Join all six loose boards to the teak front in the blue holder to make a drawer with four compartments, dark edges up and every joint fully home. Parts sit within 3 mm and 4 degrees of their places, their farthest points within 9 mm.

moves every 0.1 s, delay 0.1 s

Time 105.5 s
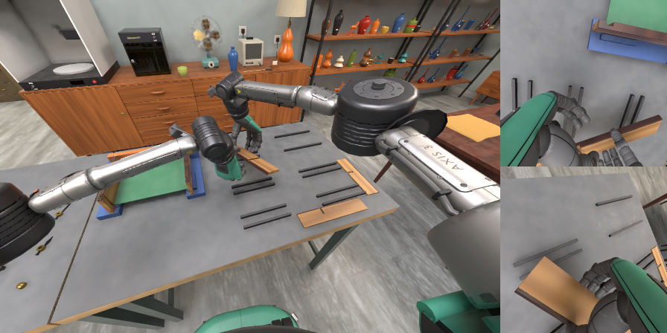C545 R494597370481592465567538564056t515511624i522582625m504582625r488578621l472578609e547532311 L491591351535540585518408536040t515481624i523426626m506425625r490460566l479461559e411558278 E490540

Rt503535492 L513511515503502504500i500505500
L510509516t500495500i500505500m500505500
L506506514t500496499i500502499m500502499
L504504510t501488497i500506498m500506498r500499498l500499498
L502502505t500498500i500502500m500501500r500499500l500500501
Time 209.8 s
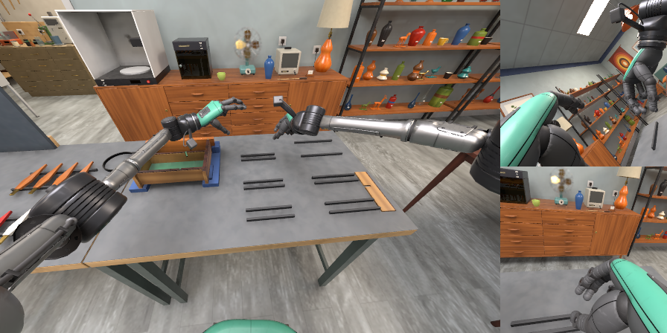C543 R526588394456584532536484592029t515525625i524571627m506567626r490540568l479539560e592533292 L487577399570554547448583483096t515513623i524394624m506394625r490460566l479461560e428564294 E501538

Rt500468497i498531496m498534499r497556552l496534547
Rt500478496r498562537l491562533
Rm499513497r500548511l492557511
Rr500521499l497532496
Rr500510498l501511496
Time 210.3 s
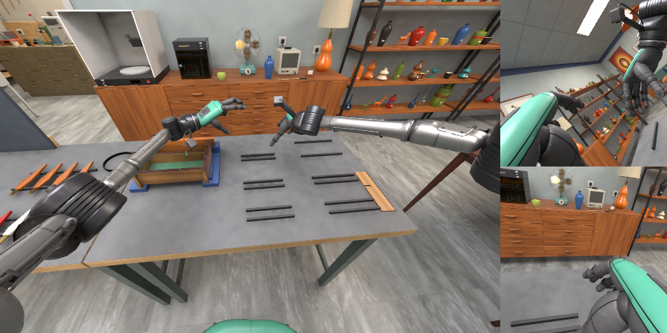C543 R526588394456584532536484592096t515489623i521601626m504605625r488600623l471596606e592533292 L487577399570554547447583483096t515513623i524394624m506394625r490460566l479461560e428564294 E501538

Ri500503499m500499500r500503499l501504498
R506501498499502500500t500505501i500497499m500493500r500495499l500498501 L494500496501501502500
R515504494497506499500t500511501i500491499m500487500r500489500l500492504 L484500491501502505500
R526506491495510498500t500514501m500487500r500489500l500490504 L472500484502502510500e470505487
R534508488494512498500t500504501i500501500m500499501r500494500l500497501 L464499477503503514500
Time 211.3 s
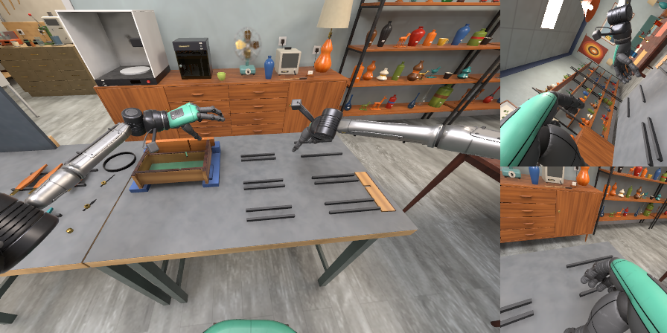C542 R553596385472591530564495576072t515503625i521590626m504590625r488591622l472591608e602533285 L461579382548573548420559490096t515513623i524394624m506394625r490460566l479461560e398561278 E501538

R543511486491516497500t500502500i500499500m500499500 L471499473503500518500e468479475
R543511486492516497500t500507500i500496500m500498500 L473498473503500518500
R543511487492516497500t500495500i500502500m500501500 L475497474502499518500
R543512487492515497500e503499498 L478497474502498518500
R543511487492515497500 L480497474502499518500
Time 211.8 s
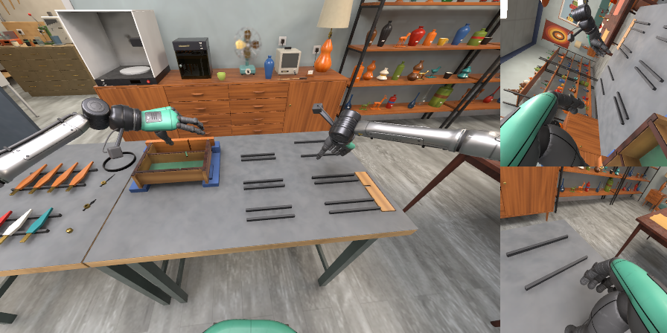C543 R577602378485596522584501554064t515508625i521587626m504588625r488590622l472591608e605532282 L445578368521582553405529491096t515513623i524394624m506394625r490460566l479461560e383550264 E501538

R543510487492516497500 L483496476502499516500
R544511486491516497500i500501500 L485496479502499515500
R543512487491516497500 L489497483502499512500
R543512487492516497500 L492498488501499509500
R539510489493514497500 L495499493501499505500
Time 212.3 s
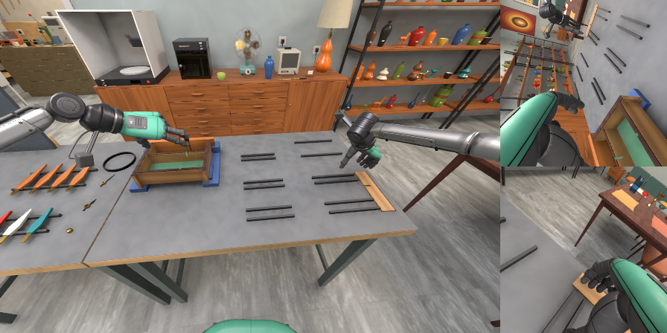C542 R599608371494599511596503529069t515505625i521589626m504589625r488590622l472591608e606534281 L436577357498582557401505490096t515513623i524394624m506394625r490460566l479461560e378544255 E501538

R535508490494513497500 L498499497500500502500
R528507491494510497500
R521505494496508498500
R513503496498505499500
R506501498
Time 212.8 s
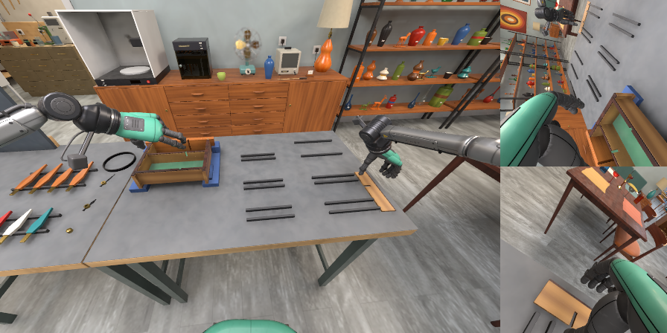C543 R617612365500600501600500507069t515505625i521589626m504589625r488590622l472591608e605537282 L435576355494582557401500489096t515513623i524394624m506394625r490460566l479461560e377543254 E501538

hold
hold
hold
hold
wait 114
R499509497t500501500i500498500m500497500r500498500l500495501
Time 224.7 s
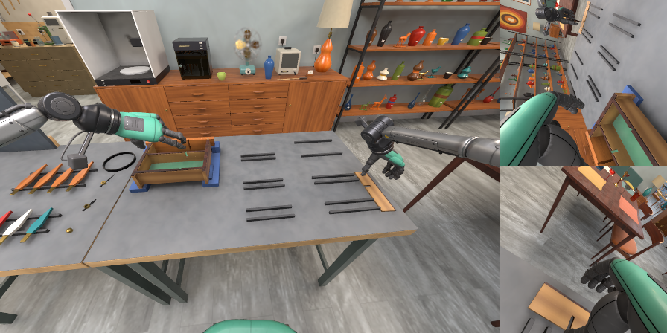C543 R618613365500600500600500506069t515505625i521589626m504589625r488590622l472591608e605537283 L435576355494582557401500489096t515513623i524394624m506394625r490460566l479461560e377543254 E501538

R498518495t500503500i500496500m500495500r500495500
R499521496
R500520498t500503500i500496500m500497500
R500516499t500503500
R500512499r500499500
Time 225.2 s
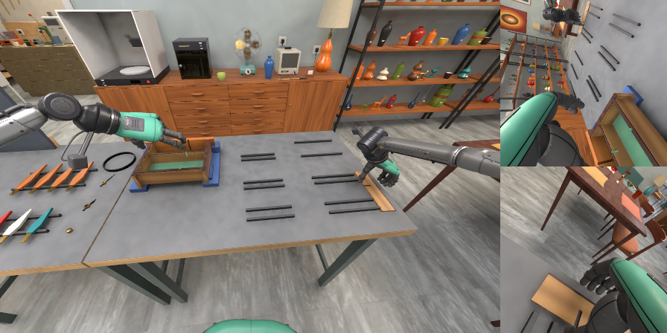C543 R617623363500600500600500506061t515508625i521584626m504584625r488585622l472586609e603541283 L435576355494582557401500489096t515513623i524394624m506394625r490460566l479461560e377543254 E501538

R499506500t500504500i500498500m500498500
Rt500500499i500500499m500499500
R500501500t500503500i500498500
Rt500507500i500497500m500498500
Rt499500500i500501500m499501500
Rt500499500i500502500
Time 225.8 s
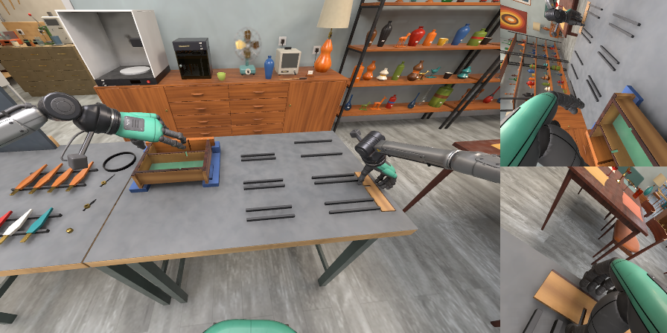C542 R617624364500600500600500506055t515512625i521581625m504583625r488584622l472586609e603542284 L435576355494582557401500489096t515513623i524394624m506394625r490460566l479461560e377543254 E501538

Rt500502500i500496500m500496500r500496500l500497500
R501500499t500504500r500495500l500496500
Rm500495500r500495500l500496500
R500499500t500504500i500495500m500495500r500495500l500496500
Rt500504500i500495500m500495500r500495500l500496500
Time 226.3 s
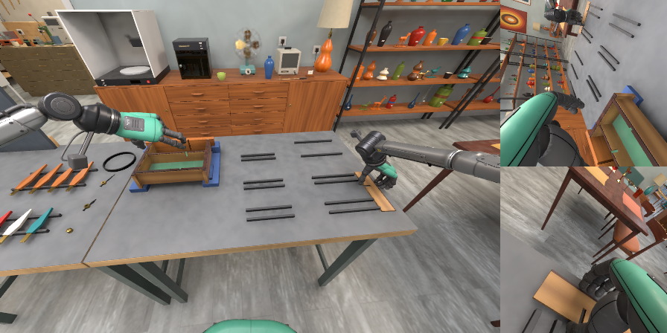C542 R617624363500600500600500506049t515514625i521578625m504578625r488579622l472582609e603542283 L435576355494582557401500489096t515513623i524394624m506394625r490460566l479461560e377543254 E501538

Rt500504500i500495500m500495500r500495500l500496500
R500499500t500499500i500501500m500499500r500495500l500496500
Rt500507499i500497499r500495500l500494500
Rt501508499
R500499500t501508499i500495500m500498500r500497500l500496500
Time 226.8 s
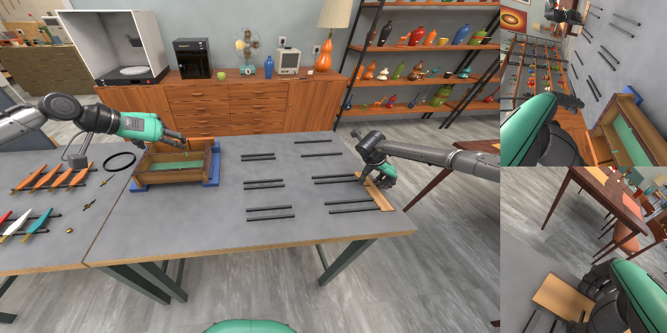C543 R617624364500600500600500506043t515516624i521575625m504575625r488571622l472574609e603542283 L435576355494582557401500489096t515513623i524394624m506394625r490460566l479461560e377543254 E501538

Rt500506500m500497500l500497500
Rt500505500i500495500m500496500r500497500l500497500
R500500500t500505499i500495499r500497500l500497500
Rt500506499i500495499m500496499r500497500l500497500
R500499499t500507498i500495499
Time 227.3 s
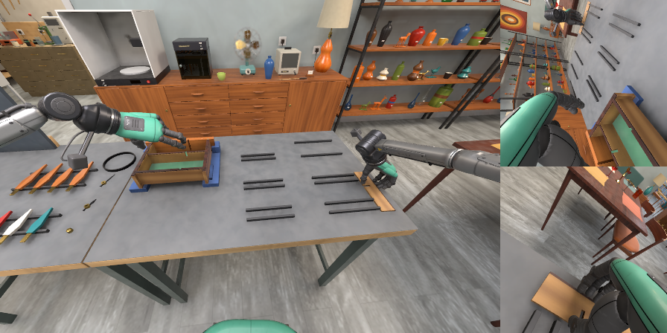C542 R617623364500600501600500506035t515522624i521570625m504573625r488567622l472569609e603542283 L435576355494582557401500489096t515513623i524394624m506394625r490460566l479461560e377543254 E501538

Rt500508498
R500499500t501509498i500495499m500497499
R500497500t501511498m500496499
Rt501512498i499494499
R500498500t501513498
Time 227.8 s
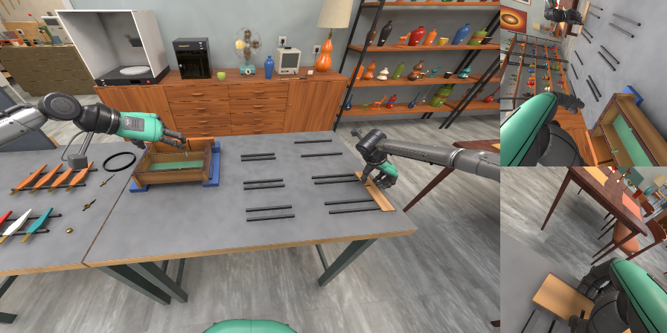C543 R617622363500600500600500506034t515522624i521570625m504572625r488566622l472568609e604541283 L435576355494582557401500489096t515513623i524394624m506394625r490460566l479461560e377543254 E501538

hold
Rt501515497i500492498m500494499
hold
Rt502517496i500491498
hold
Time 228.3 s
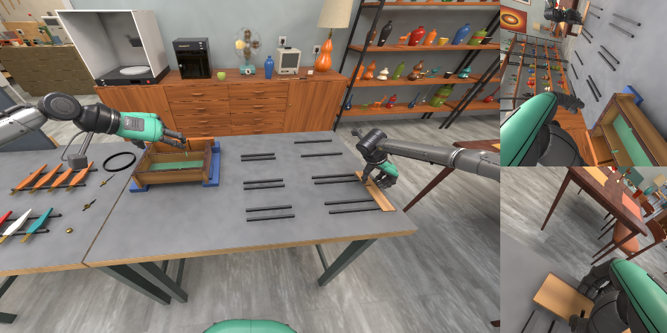C543 R617622363500600500600500506033t515523624i521570625m504573626r488566622l472568609e604541283 L435576355494582557401500489096t515513623i524394624m506394625r490460566l479461560e377543254 E501538

Rt502519495i500489498m500493498
hold
R500496500t502520494i500489497 L505501498501500502500t500490501i500509501m500506500
R500490500 L514504495503500505500t500484501i500515501m500511500
R499481500 L525506492505500508500t500484501i500515501m500512500
R496473500500501500500 L534509489507500512500t500487500i500513500m500512500
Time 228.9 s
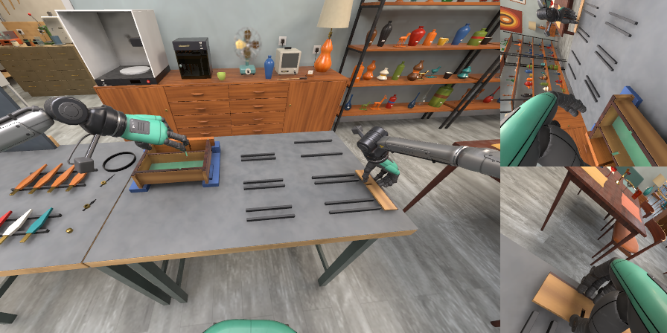C543 R617619363500600500600500506033t514523624i521570625m504573626r488566622l472568609e604540283 L439578354490580559401495489082t515501624i524406625m506402625r490460566l479461560e377543254 E501538

R486470499502503499500 L541511487508500514500t500486500i500513500m500512500
R471473500505505498500 L544512486508500515500t500486500i500512500m500512500
R458478501507506497500e493488506 L544512486509500515500t500494500i500507500m500512500
R452482501507507497500e487489511 L543512486509500515500t500497500i500505500m500511500
R450485501508507496500 L543512487509500515500t500498500i500504500m500505500
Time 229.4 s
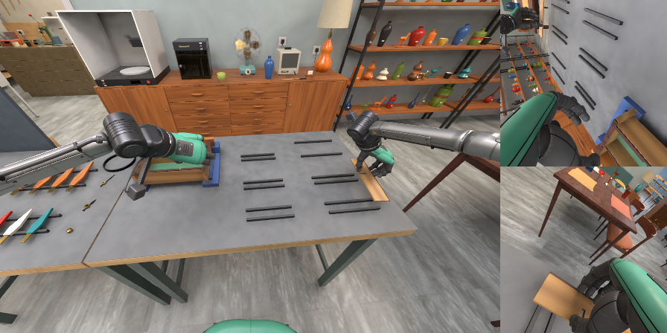C542 R603606364504600509600497498033t514523624i521570625m504573626r488566622l472568609e604534283 L460583348471565570405471487048t515484624i524422625m506420625r490460566l479461560e382548264 E501538

R450487501508507496500 L544513487509500516500m500504500e531518536
R451487501508508496500 L544512486509500516500t500501500i499500500m500500501e538516537
R451486501508508497500 L544512486510501516500t501495500i499503500m500504500l500500499
R450486501508507497500 L544512486509501515500t500499500i500501500m500501500
R450487500508507496500 L543513486509500515500t500496500i500502500m500503499
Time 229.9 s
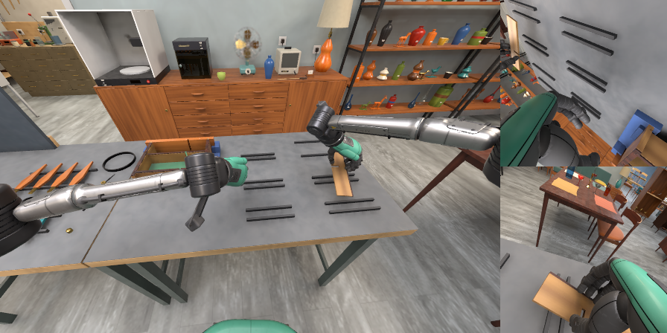C543 R577598365513597523598491483033t514523624i521570625m504573626r488566622l472568609e593531290 L483589341456541580417448480040t515482624i523426625m506426626r490460566l479461560e401558282 E501538

R450487500508508496500e463496516 L543513486509500515500t499500500i500499500m500499500
R450487501508508497500e457488515 L543513486509500515500t500500501i500499500
R450486501508507496500e453485512 L543512487509500516500t500501500
R450486501508507496500e449487509 L543513487509501516500
R450486501508507496500e449493505 L543513486509501515500
